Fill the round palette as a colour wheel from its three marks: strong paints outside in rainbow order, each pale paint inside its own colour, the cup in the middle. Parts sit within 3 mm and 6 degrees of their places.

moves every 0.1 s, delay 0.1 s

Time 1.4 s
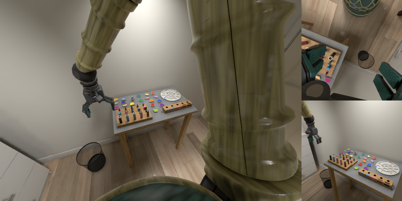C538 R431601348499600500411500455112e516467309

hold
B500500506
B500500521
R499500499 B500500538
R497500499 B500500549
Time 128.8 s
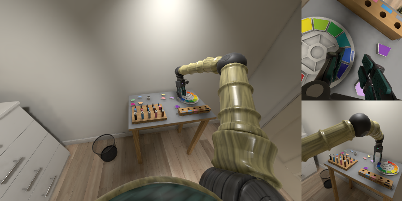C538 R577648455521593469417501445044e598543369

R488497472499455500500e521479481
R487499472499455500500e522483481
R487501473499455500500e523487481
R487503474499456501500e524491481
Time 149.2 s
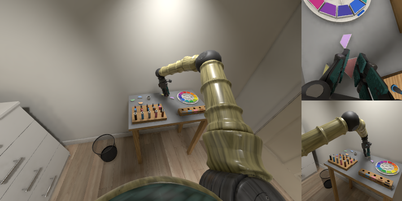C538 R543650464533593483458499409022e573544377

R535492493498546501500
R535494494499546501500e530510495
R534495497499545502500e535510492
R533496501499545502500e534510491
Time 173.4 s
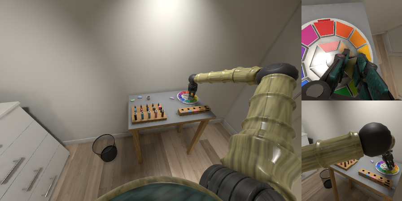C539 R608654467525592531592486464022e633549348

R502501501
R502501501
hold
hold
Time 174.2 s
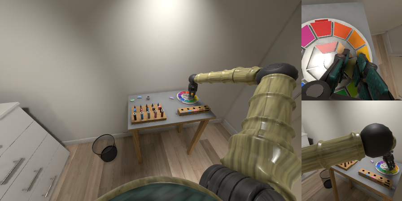C539 R608655467525592530592486464022e631549347

R495499497
R497502498e502507500
R496503499e500507502
R496502499500499501500
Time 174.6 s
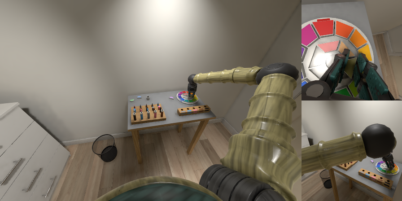C539 R606656466525592531592486464022e631549347

R499501499502499506500
R502503498504500510500
R503503497504501509500
R502503498502500505500
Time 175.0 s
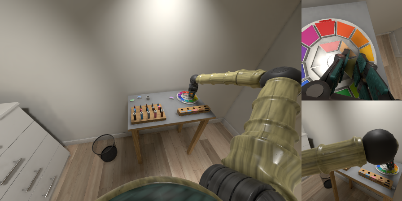C539 R606656466516593534593497464022e635552345

R500503499
R499500499501500501500
hold
R499500499500500500500
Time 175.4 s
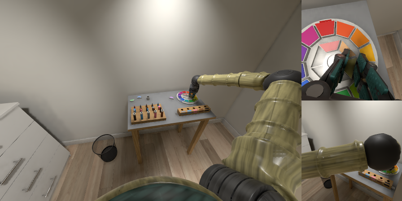C539 R606657465513593536593501464022e638555342

hold
R499500499500500500510
R499500499500500500505
hold
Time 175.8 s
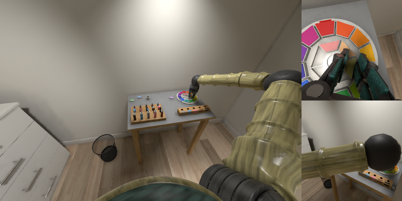C539 R606657465513593535593501464031e638555341

hold
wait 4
R498500498
hold
hold
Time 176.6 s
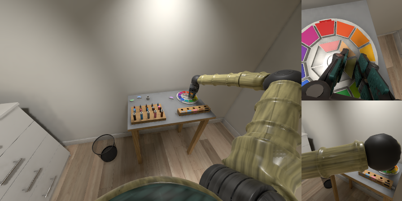C539 R606657465513593535593500464027e638554341

hold
R499493499
R495485499
R478482497500503500500e493494506
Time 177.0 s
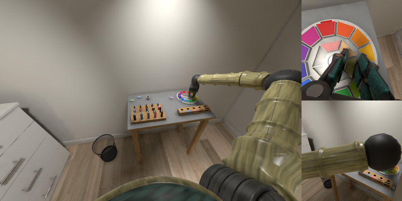C539 R605655465513593535593501464027e638554341

R459483496500507499505e483488514
R441486496500509499500
R432489494500510499500
R428492493500511499500e458481528
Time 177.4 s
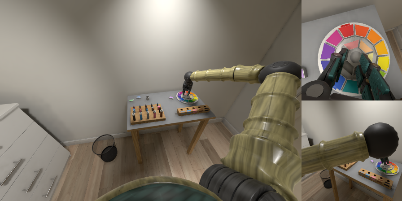C539 R585649463517593534589501455032e629547344

R428493493500511500500e457487528
R429496494499511500500e455490527
R430497495499511500500e452492527
R432499496500511500500e452495524
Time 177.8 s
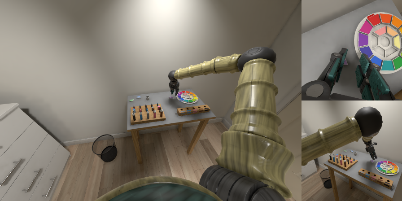C539 R555646461523593530580500441032e609537357

R434500497500511501500e451497522
R436501498500511501500e449498520
R439503498500510501500e447499519
R438504497500510501500e445501517
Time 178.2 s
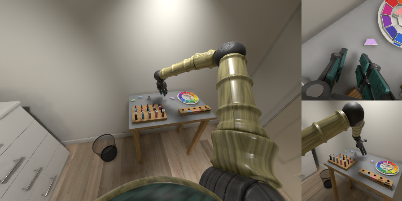C538 R529645461528592526569500428032e589533370

R430500496500511500500e441503515
R428498494500511500500e439505513
R429499494501510500500e439506510
R431502495501510500500e439511508
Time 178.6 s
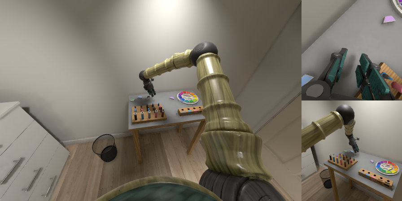C538 R500646459531593521557500418032e564534376

R433505496500511500500e439516506
R433505496500511500500e439518503
R434505495501510500500e441519500
R444507495501508500500e450521499
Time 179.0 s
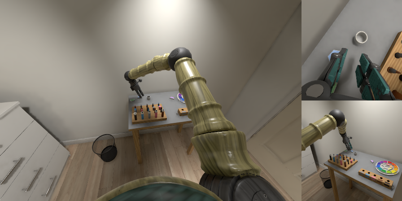C538 R470648456534593516542500409032e536541378

R457509497500506500500
R474509498500504501500
R486508499
R495503499
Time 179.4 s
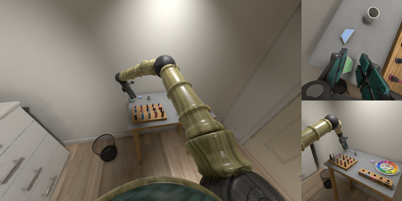C538 R454652455535593512534500406032e518549377

R499501499
hold
hold
hold
hold
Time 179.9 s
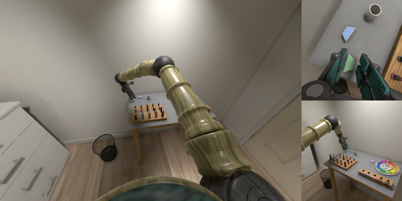C538 R453653455535593513534500406032e517550377

R500499500
R501499501
hold
hold
hold
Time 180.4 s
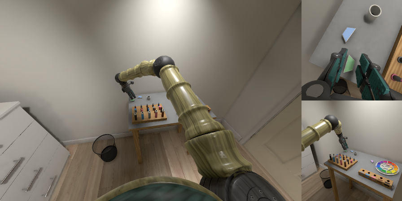C538 R453652455535593513534500406032e517550377

R501508499500501500500
R503516498
R502517499
R501512500
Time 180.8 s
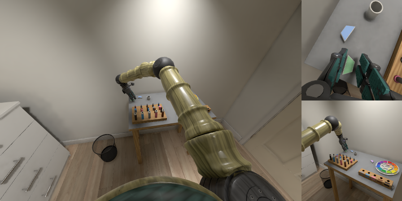C538 R454657455535593512534500406032e517552378

R500506499
R499502499500500500482
R499501500
hold
